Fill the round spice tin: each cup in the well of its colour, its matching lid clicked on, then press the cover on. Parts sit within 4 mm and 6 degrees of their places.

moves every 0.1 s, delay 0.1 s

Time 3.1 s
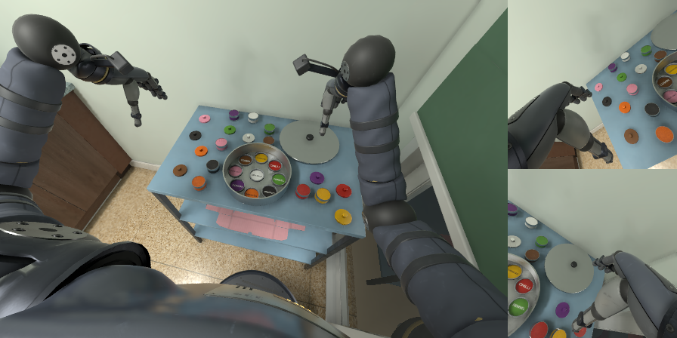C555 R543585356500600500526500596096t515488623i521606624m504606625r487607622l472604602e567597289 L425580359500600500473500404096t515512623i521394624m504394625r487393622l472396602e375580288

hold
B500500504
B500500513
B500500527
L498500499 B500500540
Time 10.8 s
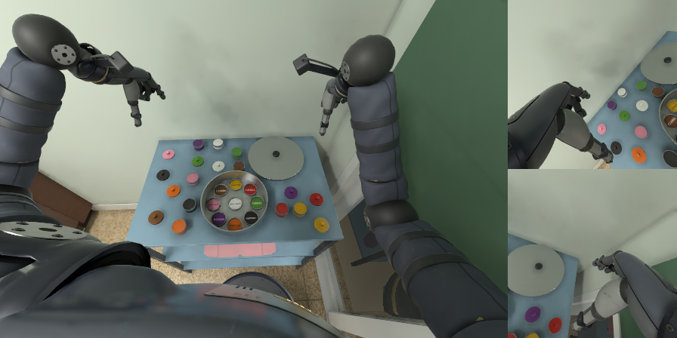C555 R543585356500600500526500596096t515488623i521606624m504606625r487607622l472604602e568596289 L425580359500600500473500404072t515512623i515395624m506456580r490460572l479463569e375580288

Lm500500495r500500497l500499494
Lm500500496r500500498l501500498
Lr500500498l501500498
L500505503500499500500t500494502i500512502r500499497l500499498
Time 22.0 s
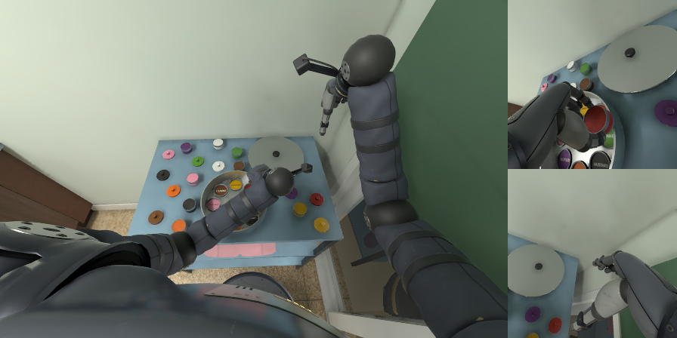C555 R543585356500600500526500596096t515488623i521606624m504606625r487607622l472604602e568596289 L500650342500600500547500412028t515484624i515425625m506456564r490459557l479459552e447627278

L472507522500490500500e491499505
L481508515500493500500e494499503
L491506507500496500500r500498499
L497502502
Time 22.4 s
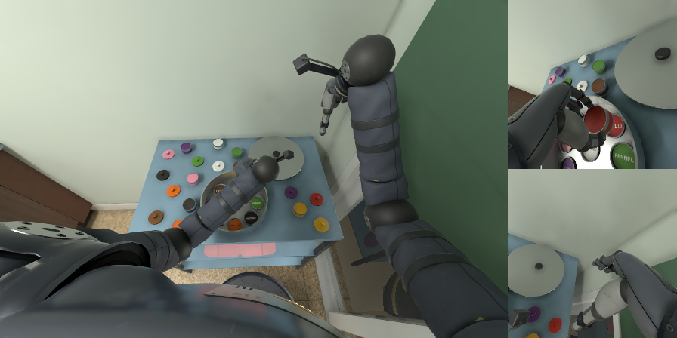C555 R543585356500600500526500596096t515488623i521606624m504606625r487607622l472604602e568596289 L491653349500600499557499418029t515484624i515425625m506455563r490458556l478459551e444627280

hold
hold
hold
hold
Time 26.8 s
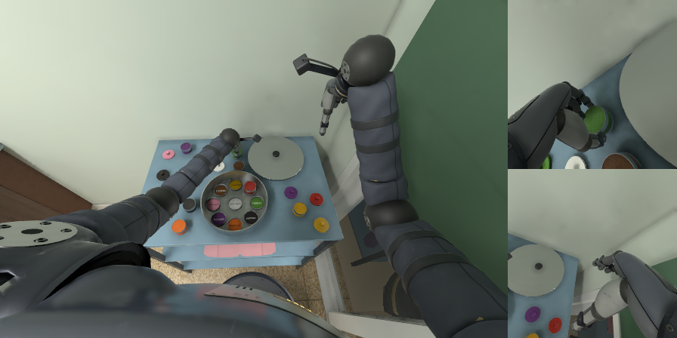C555 R543585356500600500526500596096t515488623i521606624m504606625r487607622l472604602e568596289 L474670396500600500509500400030t515485625i515423626m506457574r490459566l478460559e434614303

Lt501495499i501506499m500500499
Lt501488498i501512498m500500497r500500497l501500498
Lt501482497i502517496
L500497499m500500497r500500497l501500497
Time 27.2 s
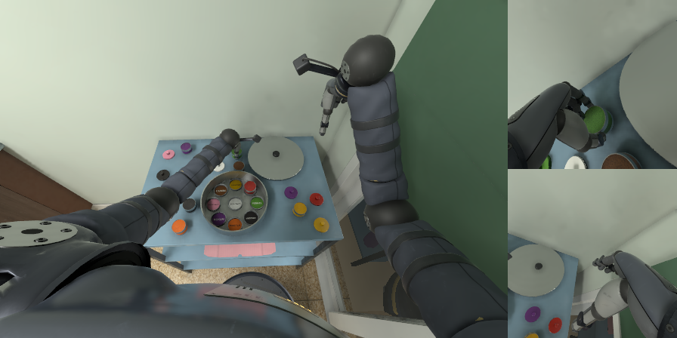C555 R543585356500600500526500596096t515488623i521606624m504606625r487607622l472604602e568596289 L474670396500600500509500400028t515484624i515425625m506457572r490459564l479460558e434614303

L502484496t501481497i502518497m500500497r500500497e492498501
L504470491m500500497l500500498
L508463477500501500500m500500497r500500497l500500498
L514465463499502500500
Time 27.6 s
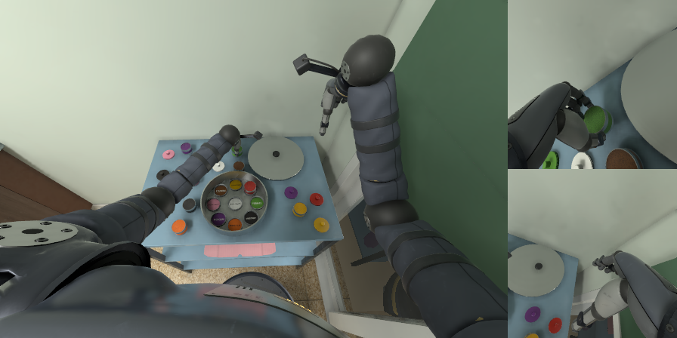C555 R543585356500600500526500596096t515488623i521606624m504606625r487607622l472604602e568596289 L476660391500600501509501400028t515483624i515425626m506457568r490460561l479460555e430614301

L517474454499502500500i502518496m500500497r500499497l500499498
L520483449500502500500
L520491446500502500500m500500497r500499497l500499498
L521495446499502500500
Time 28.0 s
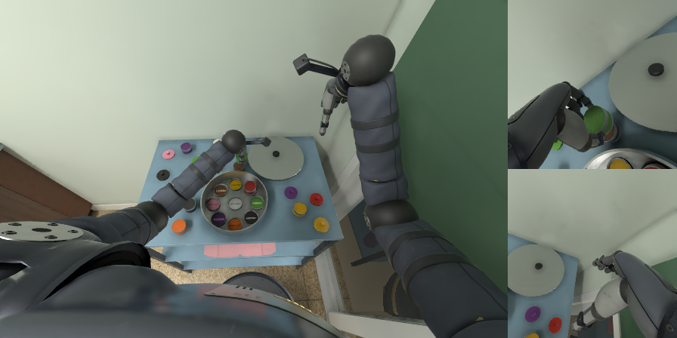C555 R543585356500600500526500596096t515488623i521606624m504606625r487607622l472604602e568596289 L484652371500600501506501400028t515484624i515425626m506457565r490459558l479459553e427620292

L521498445499503500500
L522499445m500499498r499499499l500499499e500511477
L521500445499502500500
L520501448499502500500
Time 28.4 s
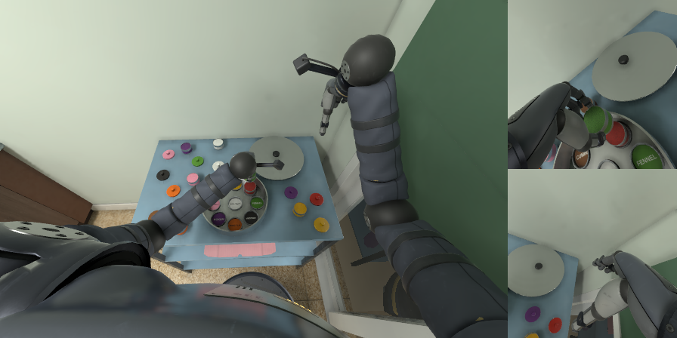C555 R543585356500600500526500596096t515488623i521606624m504606625r487607622l472604602e568596289 L493651348500600500502500400028t515484624i515425626m506456563r490458556l478458552e427624281

L517504457499502500500
L512507469
L506506484500501500500
hold
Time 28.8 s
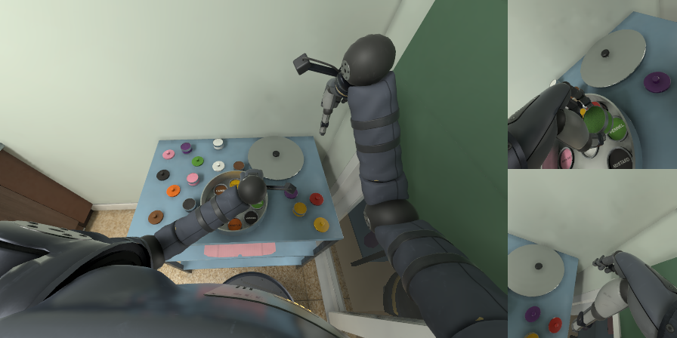C554 R543585357500600500526500596096t515488623i521606624m504606625r487607622l472604602e568596289 L498653334500600500500500400028t515484624i515425626m506456563r490458556l478458551e428627274

hold
hold
hold
hold
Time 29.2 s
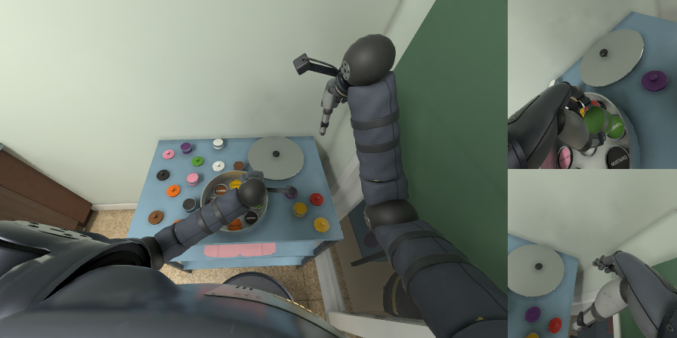C555 R543585356500600500526500596096t515488623i521606624m504606625r487607622l472604602e568596289 L498653334500600500500500400028t515484624i515425626m506456563r490458556l478458551e428627274

L500499500
hold
hold
hold
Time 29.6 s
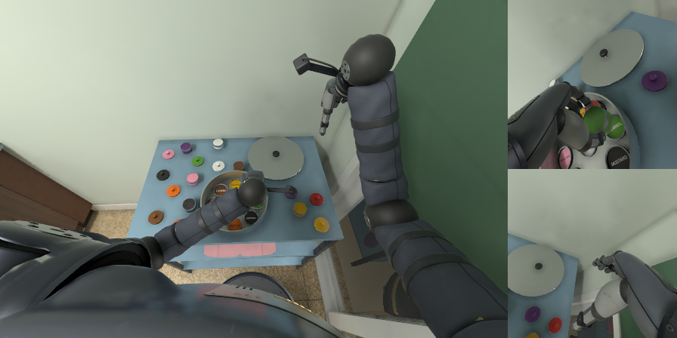C555 R543585356500600500526500596096t515488623i521606624m504606625r487607622l472604602e568596289 L498653334500600500500500400028t515484624i515425626m506456563r490458556l478458551e428627274

L500511499
L500524499
L500530498
L500527499
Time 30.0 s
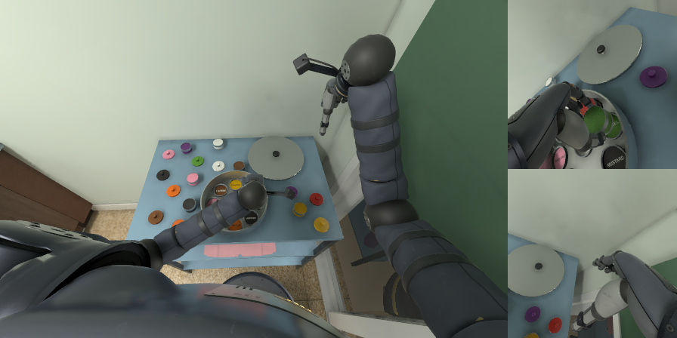C555 R543585356500600500526500596096t515488623i521606624m504606625r487607622l472604602e568596289 L498661334500600500500500400028t515484624i515425626m506456563r490458556l478458551e428628272

L500522499
L500516500t501486498i501513498m500499500
L500509500t500495500i500505500m500499500e498499501
L500505500t500501500i500499500m500501500
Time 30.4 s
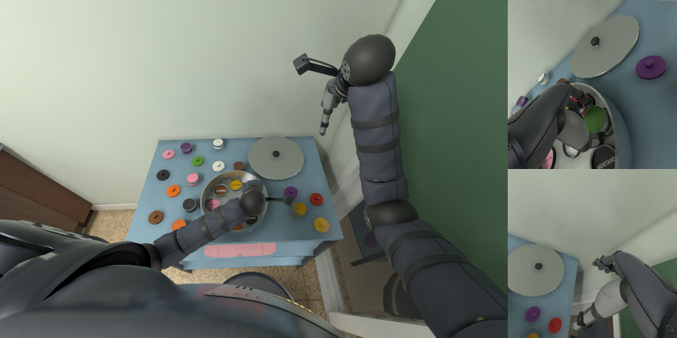C555 R543585356500600500526500596096t515488623i521606624m504606625r487607622l472604602e568596289 L498669334500600500500500400029t515484625i515424626m506455563r490458556l478458551e427628270

Lt500502500i500498500m500501500
Lt500503500i500497500
hold
hold
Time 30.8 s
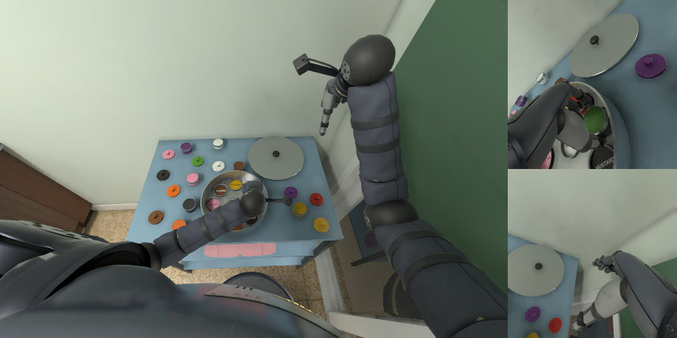C555 R543585356500600500526500596096t515488623i521606624m504606625r487607622l472604602e568596289 L498669334500600500500500400033t515487625i515421626m506456563r490458556l478458551e427628270

L502487499t501500500m500501505r500500503l500502503
L506474499500501500500t500499500m500501508r500501504l500501503
L517466497500506500500m500500509r500502507l501502505
L528468494500512500500t500503500i500496500l501500503
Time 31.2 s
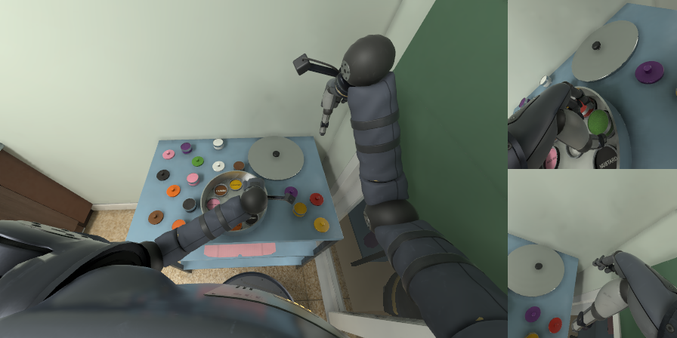C555 R543585356500600500526500596096t515488623i521606624m504606625r487607622l472604602e568596289 L502660333500600500497500400033t515487625i515421626m506457570r490459560l478460555e430628273

L539478492500515500500m500499504r500500504l500500503
L546490491500516500500r500500502l500500502e526498516
L549499490500516500500r500500502e527497515
L548505490500516500500
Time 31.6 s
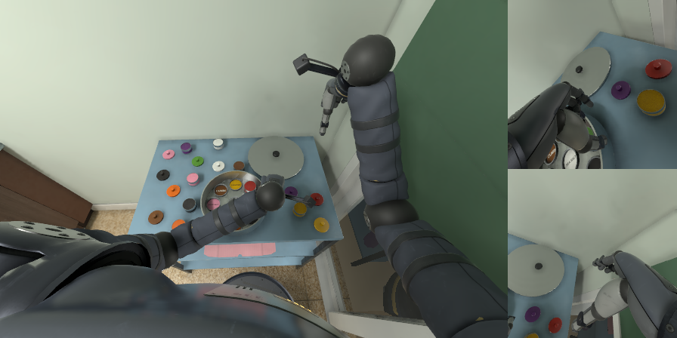C555 R543585356500600500526500596096t515488623i521606624m504606625r487607622l472604602e568596289 L520655330500600500474500403038t515490625i515417626m506456574r490460565l478460558e440627279

L547511490500516500500l501500501
L543514491500515500500r500500501
L532517493500512499500
L519517496500509499500l500501501
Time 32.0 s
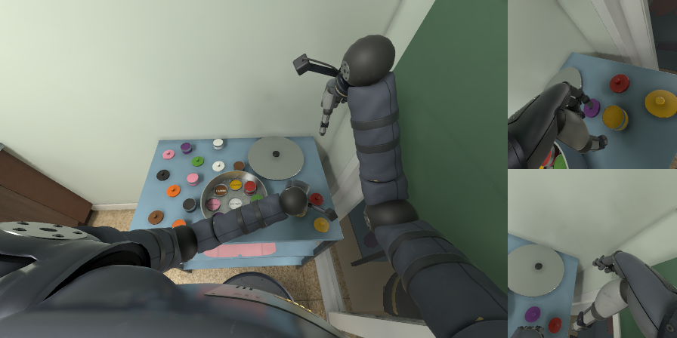C555 R543585356500600500526500596096t515488623i521606624m504606625r487607622l472604602e567596289 L537660326499600500454500411038t515490625i515417626m506456574r490460566l479460559e450626282

L507512498500505499500
L501504500
L499500500500500500500
hold
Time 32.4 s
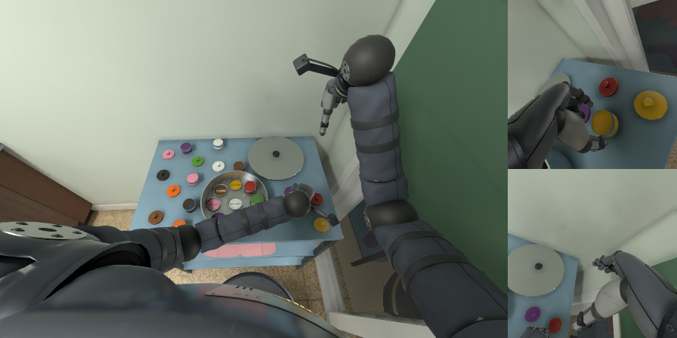C555 R543585356500600500526500596096t515488623i521606624m504606625r487607622l472604602e568596289 L540663326500600500450500413039t515490625i515417626m506456574r490460566l478461560e450626282

L500500500
L500501500
L500506500
L500511500t500497500i500502500
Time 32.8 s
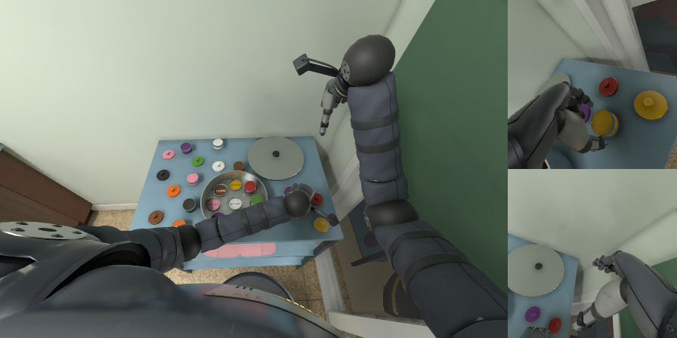C555 R543585356500600500526500596096t515488623i521606624m504606625r487607622l472604602e568596289 L540664326500600500450500413039t515490625i515417626m506456574r490460566l478461560e450626281

L500514500t500496500i500503500
L500514500t500496500i500504500
L500510500t500496500i500505500
L500505500t500496500i501506500
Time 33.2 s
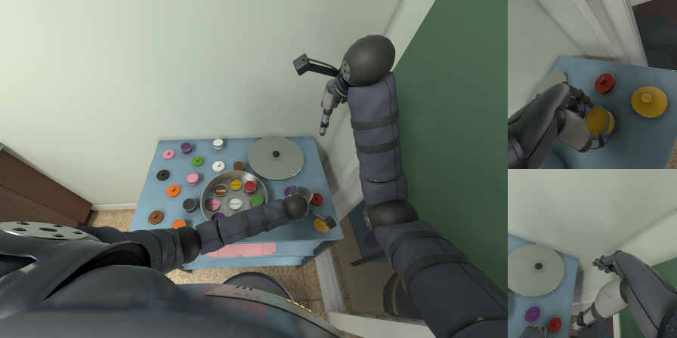C555 R543585356500600500526500596096t515488623i521606624m504606625r487607622l472604602e568596289 L540670326500600500450500413033t515486625i515421626m506456574r490460566l478461560e450626280

L500502500i500506500
Lt500499499i500505499
Lt501492499i501510498m500500499r500500498l501500498
Lt501485498i502516497m500500497r500500497
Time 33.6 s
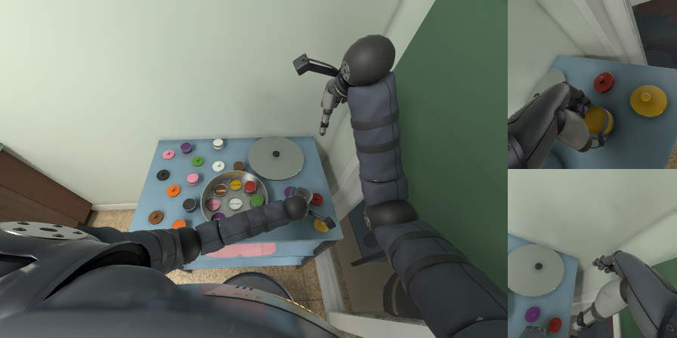C555 R543585356500600500526500596096t515488623i521606624m504606625r487607622l472604602e568596289 L540670326500600500450500413030t515486624i515425625m506456574r490460566l478461559e450626280

L499497500t501481497i502517496l501499497
L497486501t501480497i502517497m500500497r500500497
L492473504500501500500m500500497r500500497l501499497e492497510
L482466509500506500500m500500497
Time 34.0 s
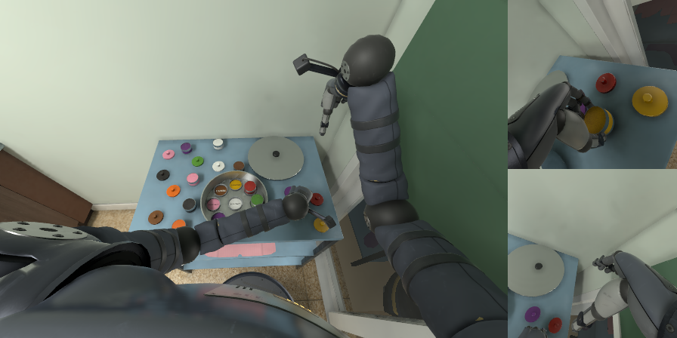C555 R543585356500600500526500596096t515488623i521606624m504606625r487607622l472604602e567596289 L538664327500600500450500413029t515484624i515425625m506456570r490460562l479460556e448626282

L470466514500510500500i502518496m500500497r500500497l500500498
L460473518500512500500m500500497l500500498
L455481520499513500500t502482497m500500497r500499497l500500498
L454489521499513500500
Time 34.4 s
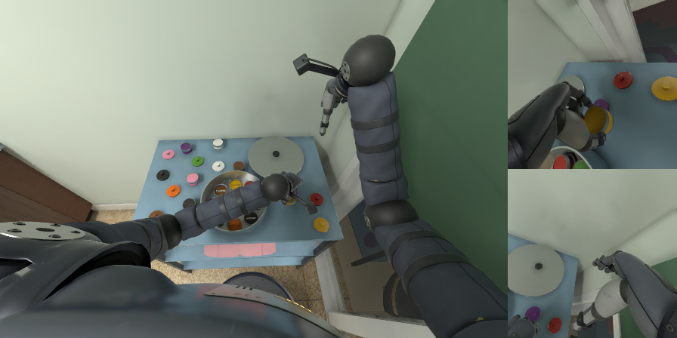C555 R543585356500600500526500596096t515488623i521606624m504606625r487607622l472604602e568596289 L523653333500600500436500423029t515484624i515425625m506456566r490460559l479460553e432622289

L453494522500513500500m500500497r500499498l500499498
L453497522500513500500
L452498522500512500500e451473511
L452498522500512500500t501482497m500499499r500499499l500499499e454471510
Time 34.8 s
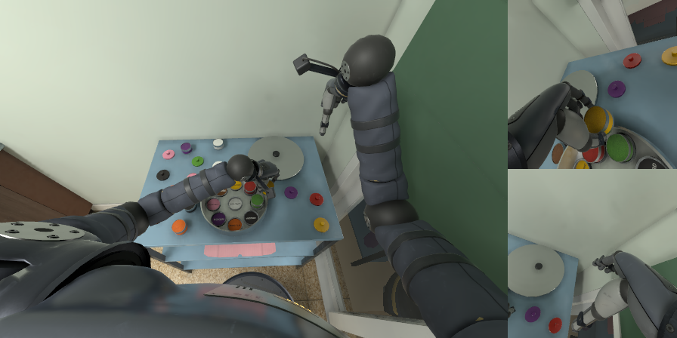C555 R543585356500600500526500596096t515488623i521606624m504606625r487607622l472604602e568596289 L503651342500600500423500436029t516484624i515425625m506456563r490459557l478459552e411613294

L452499522499513500500e458471507
L453500522499513500500
L455501521500512500500r500499499
L463504517500510500500
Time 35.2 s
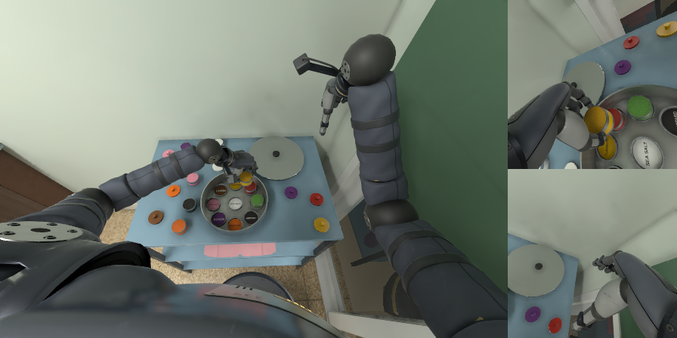C555 R543585356500600500526500596096t515488623i521606624m504606625r487607622l472604602e568596289 L483651352500600500413500451029t516484624i515425625m506455563r490458556l478458551e396601296

L474507512499507500500
L487506506499504500500
hold
hold
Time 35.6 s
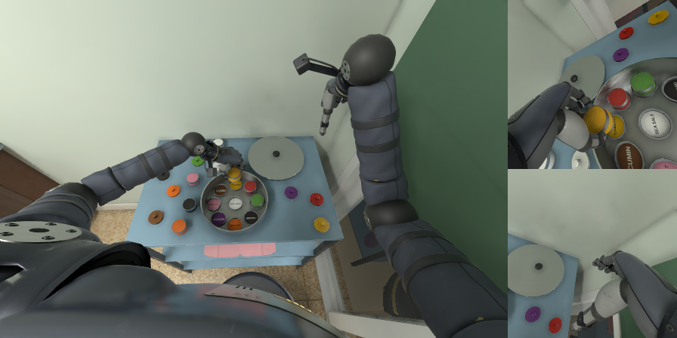C555 R543585356500600500526500596096t515488623i521606624m504606625r487607622l472604602e568596289 L475653355500600500409500458029t516484624i515425625m506455563r490457556l478458551e392598296

hold
hold
hold
L500512500
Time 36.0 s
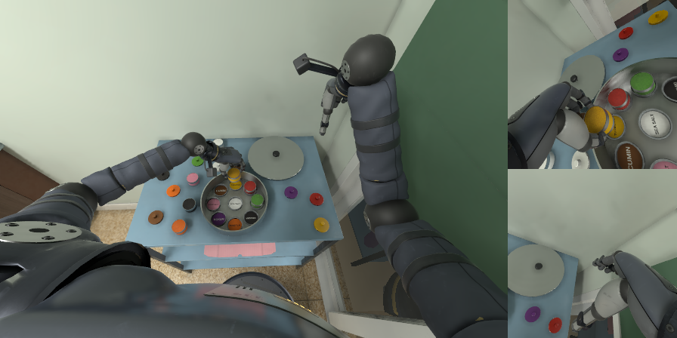C555 R543585356500600500526500596096t515488623i521606624m504606625r487607622l472604602e568596289 L476653355500600500409500457029t516484624i515425625m506455563r490457556l478458551e392598296

L501524500
L501530500
L500528500
L500522500501500500500
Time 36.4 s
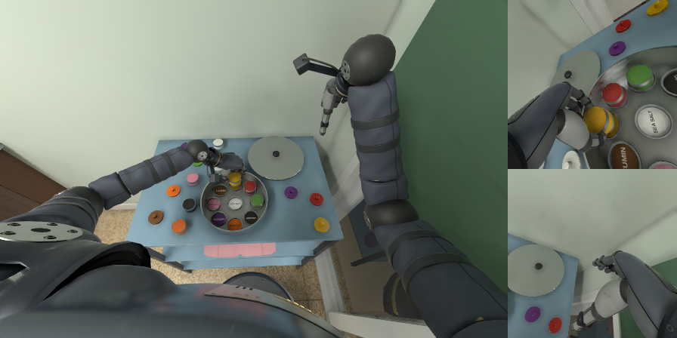C555 R543585356500600500526500596096t515488623i521606624m504606625r487607622l472604602e568596289 L476664355500600499409500457029t516484624i515425625m506455563r490457556l478458551e395601295

L500516499t500486498i501514498
L500509499t500495500i500505500
L500505500t500501500i500499500
Lt500502500i500498500
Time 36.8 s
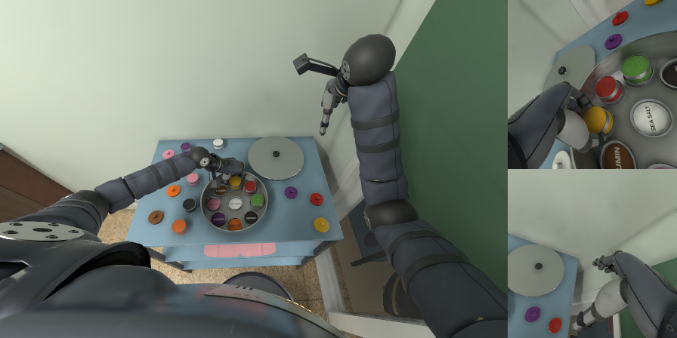C554 R543585357500600500526500596096t515488623i521606624m504606625r487607622l472604602e568596289 L476669355500600500409500458031t516485625i515424626m506455563r490457556l478458551e396603294

Lt500503500i500497500
Lt500502500
hold
L500497500t500499500i500499500m500501505r500502503l500501501
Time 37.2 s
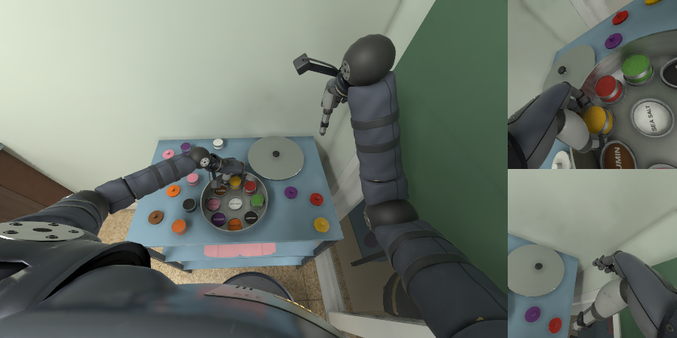C555 R543585356500600500526500596096t515488623i521606624m504606625r487607622l472604602e568596289 L476669355500600500409500458035t516488625i515422626m506455563r490457556l478458551e397603294

L500485501m500502507r500502506l501502505
L501472504m500501508r500502506l500502504
L502465515500496500500t499499500m500500506r500500503l501502504
L504467528500492500500t499503500i500496500m500500505r500500502l500501504
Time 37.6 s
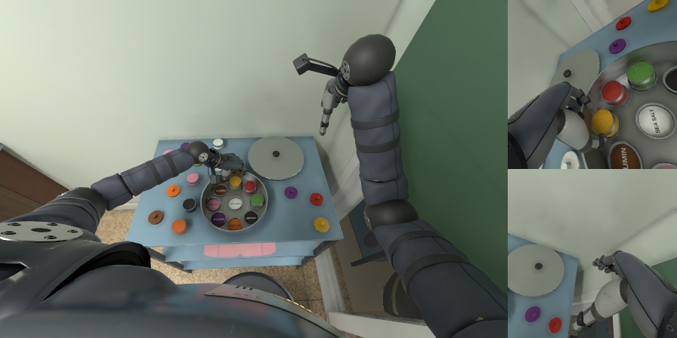C554 R543585357500600500526500596096t515488623i521606624m504606625r487607622l472604602e568596289 L476659358500600500410500456033t516487625i515421626m506457571r490460562l478461555e395600296

L505486539500491500500m500500503r500500502
L506508543500491500500l500499503
L505521532499493500500r500500502l501500502
L503522518500495500500r500500502
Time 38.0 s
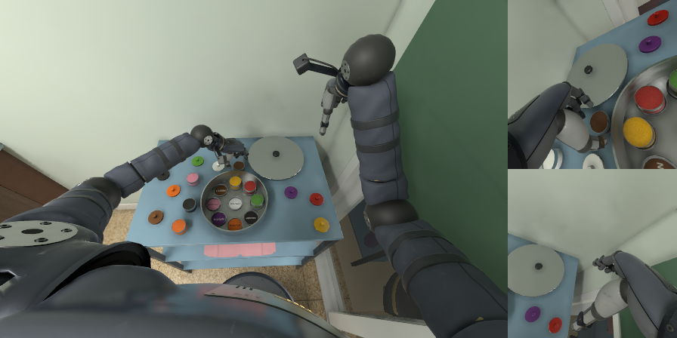C555 R543585356500600500526500596096t515488623i521606624m504606625r487607622l472604602e568596289 L478659373500600499417500445038t515490625i515417626m506457574r490460564l478461559e405602303

L500515507501497500500
Lr500500501
hold
hold
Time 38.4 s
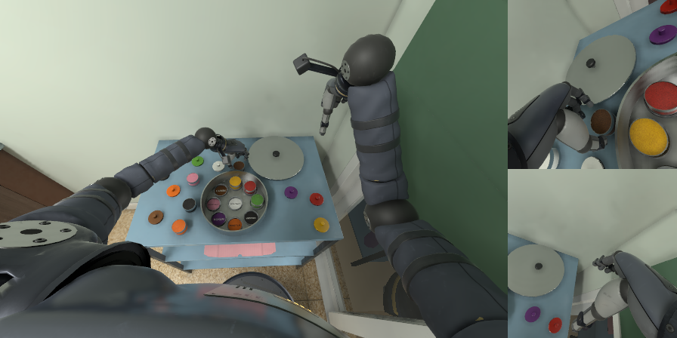C554 R543585357500600500526500596096t515488623i521606624m504606625r487607622l472604602e568596289 L478663376500600500418500443038t515490625i515417626m506457574r490460565l479461560e407603303

L501506501
L501512502t500496500i500503500
L501514500i500504500
L500513500t500496500i500504500
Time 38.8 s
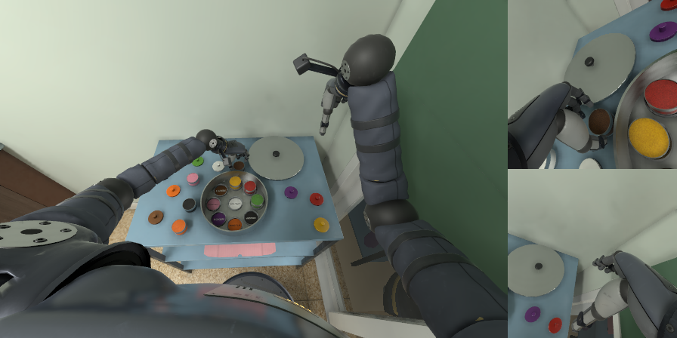C555 R543585356500600500526500596096t515488623i521606624m504606625r487607622l472604602e568596289 L478667376500600500418500443034t515487625i515419626m506457574r490460566l479461560e408604303

L500510500t500496500i500505500
L500505500t500496500i500505500
L500502500i500506500
Li500504499
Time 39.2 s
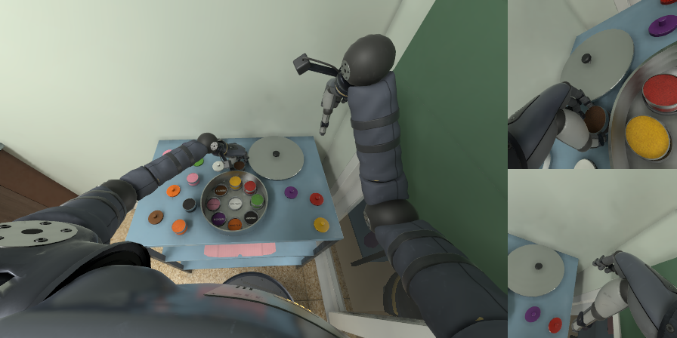C555 R543585356500600500526500596096t515488623i521606624m504606625r487607622l472604602e568596289 L478670376500600500418500443030t515485625i515423626m506457574r490460566l479461560e409605303

Lt501490498i501510498m500500498r500500498l500500498
Lt501483497i502516497m500500497r500500497
Lt501482497i502517497m500500497l501500497
Lt501482497i502518496m500500497r500500497
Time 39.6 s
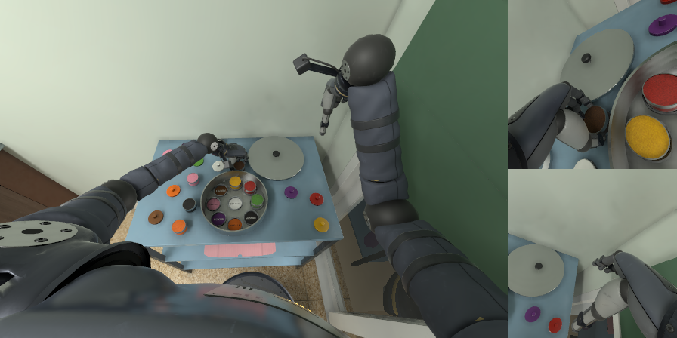C555 R543585356500600500526500596096t515488623i521606624m504606625r487607622l472604602e568596289 L478670376500600500418500443028t515484624i515425625m506457571r491460563l479461558e409605303

L500491499m500500497r500500497l501499497
L500476499500499500500m500500497
L498461497500496500500m500500497r499500497l500500498
L493452490500492500500m500500497l500500498
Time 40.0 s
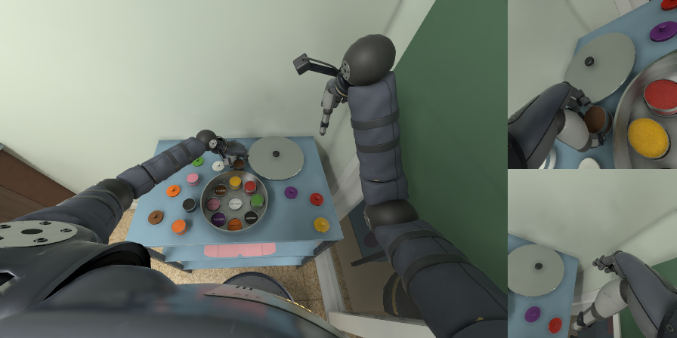C555 R543585356500600500526500596096t515488623i521606624m504606625r487607622l472604602e568596289 L478661375500600500419500441028t515484624i515425625m506456568r491460560l479460555e406603303

L485457478500488500500m500500497r500499497l500500498
L477472464500487500500
L472489456500487500500m500499498l500499498
L470501454500487500500
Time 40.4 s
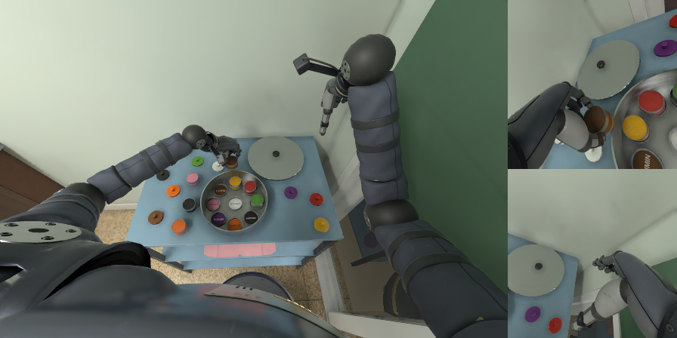C555 R543585356500600500526500596096t515488623i521606624m504606625r487607622l472604602e568596289 L469648362500600501431501427028t515484624i515425625m506456565r491459557l479460553e391599293

L473508459499488500500m500499498r499499499
L480512469499491500500
L488511481499494500500r499499499l500499499
L495506492
